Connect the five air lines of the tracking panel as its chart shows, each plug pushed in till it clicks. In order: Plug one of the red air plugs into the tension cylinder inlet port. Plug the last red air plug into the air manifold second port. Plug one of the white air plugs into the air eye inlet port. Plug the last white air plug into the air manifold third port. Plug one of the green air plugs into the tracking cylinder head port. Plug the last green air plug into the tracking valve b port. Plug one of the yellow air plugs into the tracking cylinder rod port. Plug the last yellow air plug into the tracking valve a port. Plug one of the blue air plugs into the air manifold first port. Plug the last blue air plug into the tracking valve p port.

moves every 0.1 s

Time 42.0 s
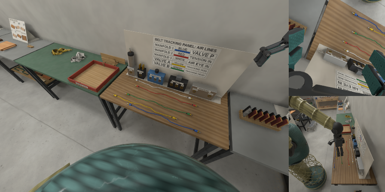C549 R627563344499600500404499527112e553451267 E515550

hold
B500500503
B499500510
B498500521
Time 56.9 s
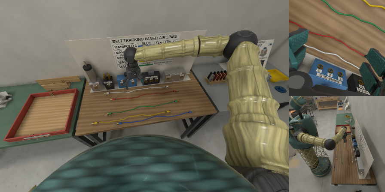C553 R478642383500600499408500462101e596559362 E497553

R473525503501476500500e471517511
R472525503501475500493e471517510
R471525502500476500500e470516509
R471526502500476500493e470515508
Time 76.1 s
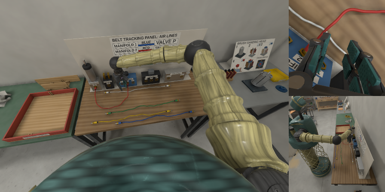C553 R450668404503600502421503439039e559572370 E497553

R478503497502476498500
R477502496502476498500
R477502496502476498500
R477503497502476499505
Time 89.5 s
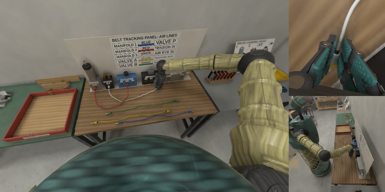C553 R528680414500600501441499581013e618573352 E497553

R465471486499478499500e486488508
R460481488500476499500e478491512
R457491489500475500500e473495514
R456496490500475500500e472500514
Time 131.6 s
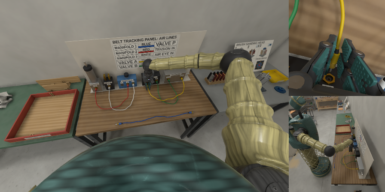C553 R504679412500600500401500484014e603577360 E497553

hold
hold
R499499501
R498499503
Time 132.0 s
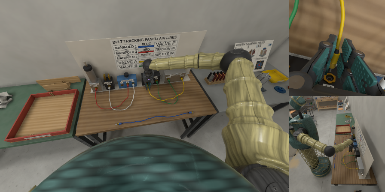C553 R504679413500600500401500484014e603577360 E497553

R497499504
R496499505
R496499505
R497499504
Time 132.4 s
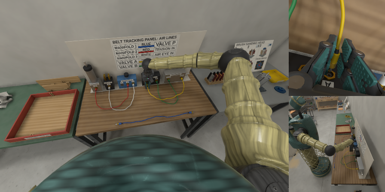C553 R503679415500600500401500484014e601577361 E497553

R498499505
R498499505
R499500505
R499500505
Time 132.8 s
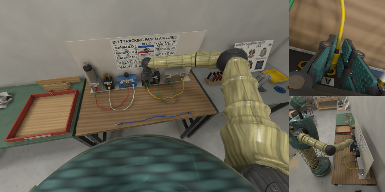C553 R502679417500600500401500484014e599577361 E497553

R499500506
R499499506
R498499506e499504500
R498499507
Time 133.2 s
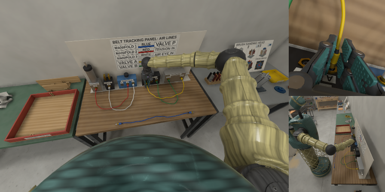C553 R502679419500600499401500484014e598578362 E497553

R498499507
R499499507
R498499509
R498499509
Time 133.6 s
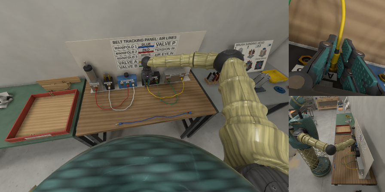C553 R502679421500600499401500484014e596579363 E497553

hold
hold
R499499501
R500499498
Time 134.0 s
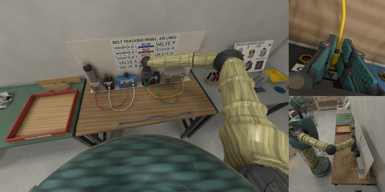C553 R502679421500600499401500484014e597578362 E497553

hold
hold
R499498499500500500514
hold
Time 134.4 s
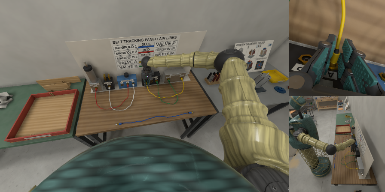C553 R502679421500600500401500484023e597578362 E497553

hold
R500498498
R501491491500497500500
R501483481500493500503e514492495
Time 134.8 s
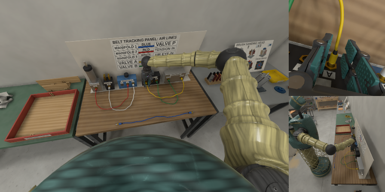C553 R502676418500600500402500481030e598576361 E497553

R495480468500487500500e513489495
R487484457500482500507e508489497
R478491454500477500500e500491501
R473502452499475499506e492500504
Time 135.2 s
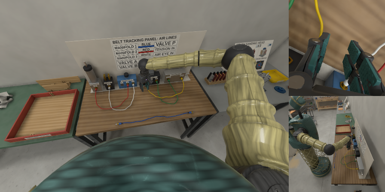C553 R496671400500600501411500454041e602572361 E497553

R470502454499475500500e486500506
R470502454499475500507e485500506
R470502453500475500500e483500507
R470502453500475500507e479500509
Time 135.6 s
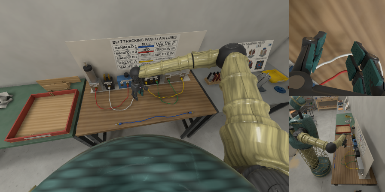C553 R483672380500600501435500424054e595572363 E497553

R470502453499475500500e477501508
R470502454499474500507e473501508
R471503453499474500500e471501508
R471502453500475500508e468501508
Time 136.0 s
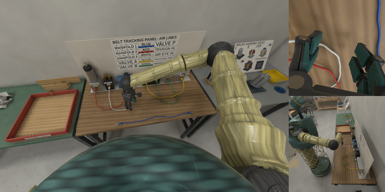C553 R470673360500600500468500405067e584572367 E497553

R470503454500476500500e466502508
R471505454500476500500e462503507
R472510456499478500500
R474513460499481500500e463512504
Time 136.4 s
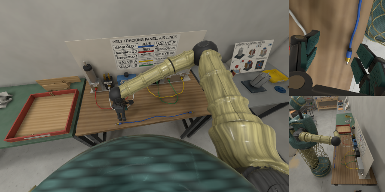C553 R459675343500600500499500400072e567572370 E497553

R480514468500485500500e470515502
R486513478500490500500
R493508488500495500500
hold
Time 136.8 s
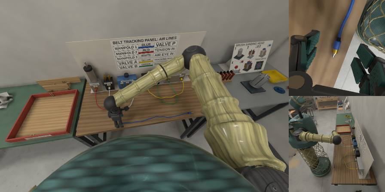C553 R453682333500600501515500401072e557578370 E497553

hold
hold
R505511500499500501460e505510499
R509521500499499501460e510516499
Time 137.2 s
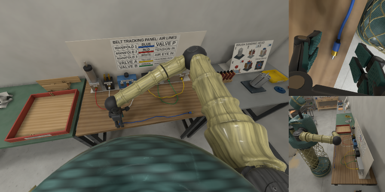C553 R454682333500600500515500401066e558579370 E497553

R508524500500499500460e505517499
R504521501500500500482e500512499
R500515500e499510499
hold
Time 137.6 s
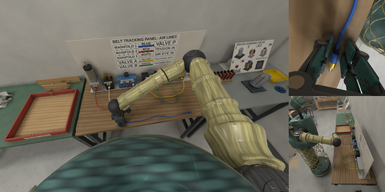C553 R456690333500600499516499401025e559584370 E497553

R500502500500500500490
R500502499500500500475
R500501500
hold
hold
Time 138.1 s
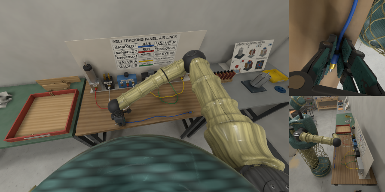C553 R455690333500600499516499401013e559584370 E497553

hold
R499491506500505500500
R498480513500510500500e507488501
R498470520500515500500e510486500
